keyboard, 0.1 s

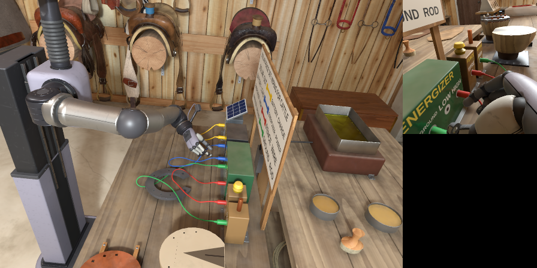R 76 632 861, 81 59 -5, -6 0 -100, 16, tips 13 19 104, 13 60 105, 5 37 62, -9 34 56. Base. Camera 759, 4 54 84, 100 -7 0

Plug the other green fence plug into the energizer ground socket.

> a16 r13 w1 x1
